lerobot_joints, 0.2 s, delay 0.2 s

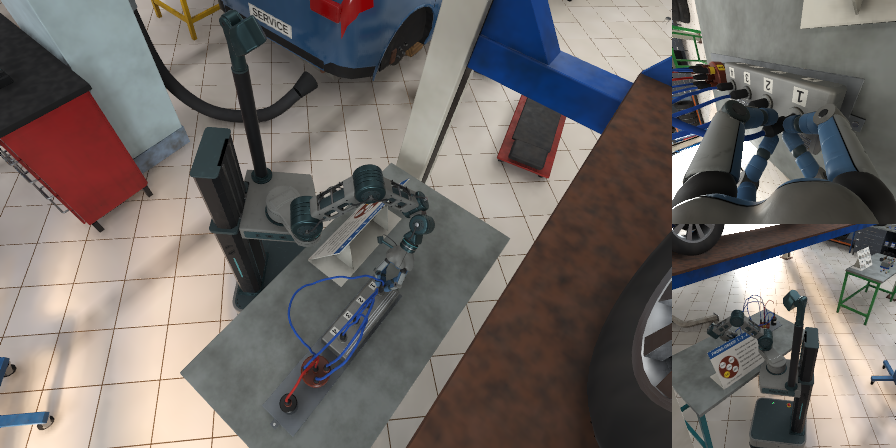R joints 51 -59 41 95 68 57 -61, 463 -287 103, -38 -56 -73, 86 8 -51, 15, tips 0 -24 156, 12 0 151, 0 10 150, -24 0 155. Torso joints 585. Base. Camera 264 -809 1363, 1 52 -86, 100 6 4
{"j1.pos": 50.6, "j2.pos": -58.9, "j3.pos": 41.1, "j4.pos": 94.9, "j5.pos": 67.5, "j6.pos": 57.2, "j7.pos": -61.1, "grip.pos": 9, "thumb_x.pos": 0.0, "thumb_y.pos": -24.0, "thumb_z.pos": 156.1, "index_x.pos": 11.8, "index_y.pos": 0.0, "index_z.pos": 150.8, "middle_x.pos": 0.0, "middle_y.pos": 10.0, "middle_z.pos": 150.2, "ring_x.pos": -23.9, "ring_y.pos": 0.0, "ring_z.pos": 155.5, "t1.pos": 585.1, "forward.pos": 0.0, "left.pos": 0.0, "turn_left.pos": 0.0}

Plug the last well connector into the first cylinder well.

{"j1.pos": 51.6, "j2.pos": -59.8, "j3.pos": 43.2, "j4.pos": 94.9, "j5.pos": 64.3, "j6.pos": 56.3, "j7.pos": -57.5, "grip.pos": 0, "thumb_x.pos": 0.0, "thumb_y.pos": -7.0, "thumb_z.pos": 148.0, "index_x.pos": -0.3, "index_y.pos": 0.0, "index_z.pos": 142.7, "middle_x.pos": 0.0, "middle_y.pos": -1.1, "middle_z.pos": 143.1, "ring_x.pos": 3.1, "ring_y.pos": -1.0, "ring_z.pos": 140.4, "t1.pos": 584.8, "forward.pos": 0.1, "left.pos": 0.0, "turn_left.pos": 0.0}
